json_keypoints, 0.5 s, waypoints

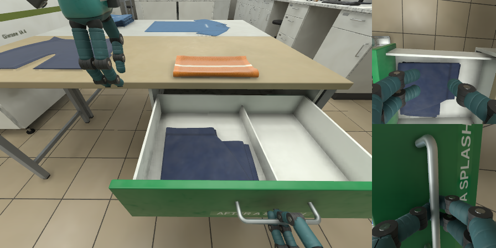R 280 -193 90, 89 -1 -46, -46 -1 -89, 0, tips 0 -5 144, 12 3 144, -12 1 145. L 470 137 318, 9 -1 -100, 100 1 9, 34, tips 0 26 145, 12 -26 146, -12 -25 146. Base. Head 0 43. Camera 192 0 438, 73 0 -68, 0 -100 0
{"right": {"points": [173.5, -191.8, 145.4, 284.8, -192.5, 99.3, 275.6, -192.7, 81.5], "thumb": [0.0, -4.7, 143.6], "index": [11.5, 2.6, 144.0], "middle": [-11.5, 0.7, 145.5]}, "left": {"points": [459.4, 137.7, 437.4, 497.0, 137.3, 320.2, 442.8, 136.9, 315.4], "thumb": [0.0, 26.2, 145.1], "index": [11.5, -25.6, 146.4], "middle": [-11.5, -25.0, 146.1]}, "base": [0.0, 0.0, 0.000], "head": [-0.001, 0.749]}

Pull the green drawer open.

{"right": {"points": [157.5, -192.7, 145.5, 268.5, -193.5, 98.6, 258.7, -193.7, 80.2], "thumb": [0.0, 14.6, 131.9], "index": [11.5, -10.0, 137.0], "middle": [-11.5, -15.5, 136.2]}, "left": {"points": [458.9, 137.7, 436.8, 497.1, 137.3, 319.8, 442.0, 136.9, 314.9], "thumb": [0.0, 26.8, 145.2], "index": [11.5, -25.7, 146.4], "middle": [-11.5, -24.9, 146.1]}, "base": [0.4, -0.1, 0.000]}
